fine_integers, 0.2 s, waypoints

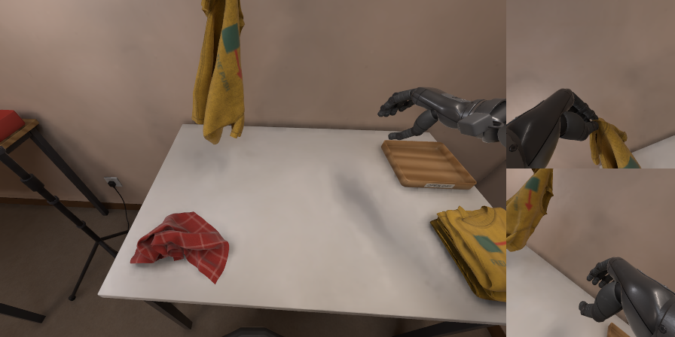R 532 -317 1062, 43 31 -85, 84 19 50, 43, tips 15 18 124, 21 75 126, 4 75 126, -13 76 122, -27 78 109. L 677 62 1332, 47 -14 -87, -88 1 -47, 0, tips 16 -40 125, 22 -52 126, 4 -47 125, -12 -47 121, -28 -49 110. Base. Head 0 42. Camera 111 -1 1348, 69 0 -72, 0 -100 0
53206,-31721,106225,17277,22914,7862,4253,1487,1777,12389,2111,7547,12563,434,7512,12558,-1257,7570,12152,-2720,7800,10921,67677,6207,133219,-19559,20353,-6348,0,1592,-3961,12459,2151,-5242,12629,356,-4671,12528,-1243,-4711,12148,-2806,-4857,10951,0,0,0,1,7319

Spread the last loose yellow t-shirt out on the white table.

53221,-31775,106189,17274,22920,7869,4293,1536,1717,12462,2108,7563,12565,437,7528,12563,-1259,7641,12153,-2719,7739,10910,67707,6154,133206,-19564,20346,-6335,42,2148,-8024,10017,1779,-2567,11278,480,-3591,11807,-1243,-4705,12149,-2791,-4905,10941,-703,-5024,-170,-28,7312
